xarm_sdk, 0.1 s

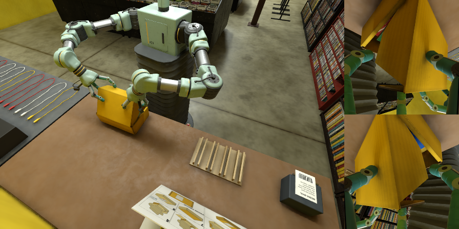R 507 -60 178, -28 47 -84, -89 -45 4, 100, tips 0 -54 147, 52 31 147, -51 31 147. L 472 111 179, -7 -54 -84, 100 -7 -3, 97, tips 0 54 147, 52 -32 146, -47 -27 147. Base. Camera 835 624 768, -53 -37 -76, -57 82 0
right.set_servo_cartesian([506.7, -60.3, 177.9, 177.3, 32.9, -64.6])
right.set_gripper_position(596)
right.move_thumb(0.0, -53.9, 146.8)
right.move_index(51.6, 31.1, 146.6)
right.move_middle(-50.9, 30.7, 146.7)
left.set_servo_cartesian([471.6, 111.1, 179.4, -177.8, 32.8, 87.1])
left.set_gripper_position(580)
left.move_thumb(0.0, 54.5, 146.9)
left.move_index(51.9, -31.6, 146.1)
left.move_middle(-46.8, -27.4, 146.8)
base.move(0.0, 0.0, 0.0)

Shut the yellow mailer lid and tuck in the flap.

right.set_servo_cartesian([491.0, -66.7, 158.4, 165.1, 29.2, -70.7])
right.set_gripper_position(629)
right.move_thumb(0.0, -57.7, 146.8)
right.move_index(53.8, 31.1, 146.5)
right.move_middle(-50.1, 29.0, 146.7)
left.set_servo_cartesian([455.0, 111.0, 159.8, -165.5, 29.1, 92.9])
left.set_gripper_position(632)
left.move_thumb(0.0, 60.5, 146.0)
left.move_index(52.3, -30.5, 146.1)
left.move_middle(-50.9, -29.1, 146.8)
base.move(-0.2, 0.0, 0.0)
